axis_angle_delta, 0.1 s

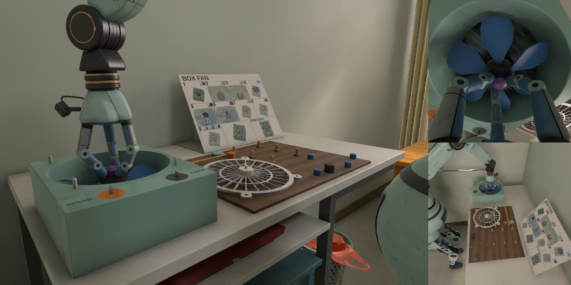R 481 288 86, 0 -1 -100, 17 -99 1, 23, tips 0 -20 145, 11 15 146, -20 2 146. Base. Camera -65 481 255, 75 -62 -22, -64 -77 -2

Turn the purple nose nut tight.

position: 0.0 0.0 0.1; rotation: -0.20 0.25 0.95 0.1; gripper: 2.7; thumb: 0.0 -0.1 0.0; index: 0.3 0.0 0.0; middle: -0.1 0.2 0.0
